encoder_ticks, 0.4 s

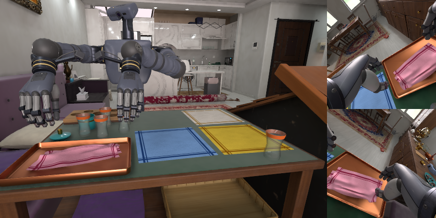R joints 91 18 -94 47 81 -51 29, 774 -132 126, 1 10 -99, 99 11 2, 34, tips 16 26 123, 21 73 125, 4 77 125, -12 78 122, -27 80 109. L joints 75 10 -60 58 39 -74 50, 742 61 126, 3 -10 -99, -99 -12 -2, 43, tips 15 -19 124, 21 -76 125, 4 -77 125, -12 -78 122, -28 -80 109. Torso joints 577. Base. Camera 1282 155 286, -96 5 -26, 6 100 0
3084,2257,977,2586,2975,1467,2374,34,16,26,123,21,73,125,4,77,125,-12,78,122,-27,80,109,2906,2165,1361,2711,2486,1203,2615,43,15,-19,124,21,-76,125,4,-77,125,-12,-78,122,-28,-80,109,577,0,0,2048

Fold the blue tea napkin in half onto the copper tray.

3090,2256,980,2587,2975,1460,2375,45,15,17,124,21,77,125,4,77,125,-12,78,122,-27,80,109,2912,2169,1365,2714,2491,1196,2609,45,15,-17,124,22,-77,125,4,-77,125,-12,-78,122,-28,-79,109,577,0,0,2048
